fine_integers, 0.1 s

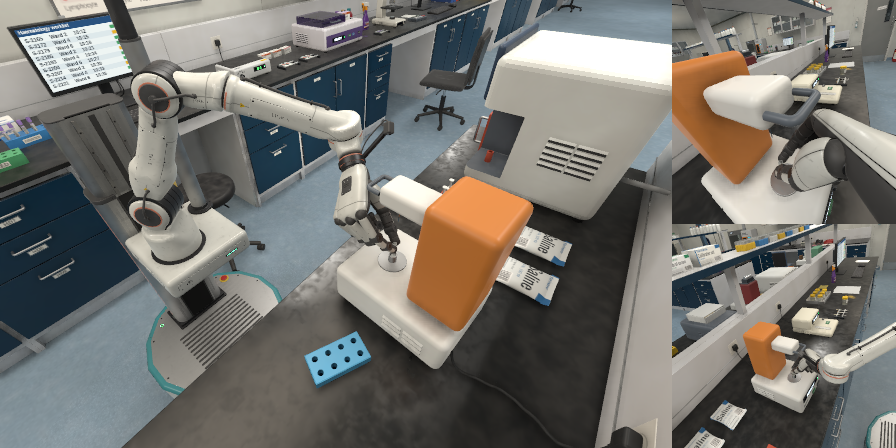R 698 263 182, 68 15 -72, 20 -98 -1, 0, tips 19 60 176, 23 87 178, 9 63 94, -15 59 84, -31 58 76. Camera 921 -194 703, -48 55 -68, 77 64 -2
69793,26328,18203,-28213,-2771,-11450,0,1912,6003,17626,2272,8707,17794,945,6297,9404,-1455,5935,8384,-3060,5779,7606

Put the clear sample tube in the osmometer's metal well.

69713,26297,17592,-28213,-2773,-11451,0,2070,6495,17455,2326,8298,17688,941,6294,9407,-1490,5982,8354,-2985,5768,7600
